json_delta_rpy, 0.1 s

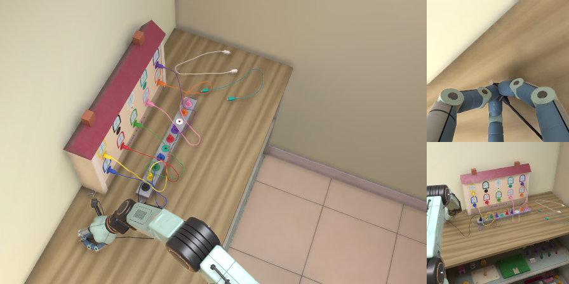R 694 -124 841, 60 30 -74, -66 -34 -67, 3, tips 0 -6 143, 11 3 144, -11 2 144. Base. Camera 182 233 2420, 14 -47 -87, -93 -36 4

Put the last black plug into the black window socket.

{"arm": {"position": {"x": -7.5, "y": -8.5, "z": 16.1}, "rotation": {"roll": -0.5, "pitch": -0.4, "yaw": -0.8}, "grip": 0.16}}
